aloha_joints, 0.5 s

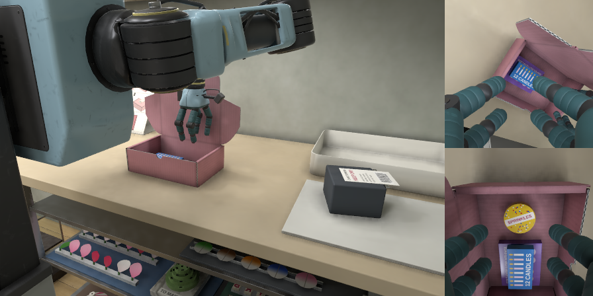R joints 101 28 -105 103 -83 77 74, 444 -62 976, 1 2 -100, -100 2 -1, 56, tips 19 -37 131, 19 36 131, -19 37 131, -19 -36 131. L joints 127 59 -110 120 -72 74 3, 439 163 1113, 21 -22 -95, 52 -80 30, 24, tips 19 20 131, 19 -20 131, -19 -20 131, -19 20 131. Torso joints 725. Base. Camera -280 -493 1223, 85 40 -33, 43 -90 1
[2.222, 1.022, -1.921, 2.096, -1.249, 1.289, 0.049, 0.22, 0.019, 0.020, 0.131, 0.019, -0.020, 0.131, -0.019, -0.020, 0.131, -0.019, 0.020, 0.131, 1.770, 0.496, -1.841, 1.796, -1.447, 1.342, 1.286, 0.50, 0.019, -0.037, 0.131, 0.019, 0.036, 0.131, -0.019, 0.037, 0.131, -0.019, -0.036, 0.131, 0.725, 0.000, 0.000, 0.000]

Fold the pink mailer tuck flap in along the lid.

[2.267, 0.400, -1.935, 1.518, -1.102, 1.411, 0.834, 0.22, 0.019, 0.021, 0.131, 0.019, -0.020, 0.131, -0.019, -0.020, 0.131, -0.019, 0.020, 0.131, 1.923, 0.961, -1.702, 1.987, -1.289, 1.424, 1.033, 0.50, 0.019, -0.036, 0.131, 0.019, 0.036, 0.131, -0.019, 0.037, 0.130, -0.019, -0.036, 0.131, 0.725, 0.000, 0.000, 0.000]
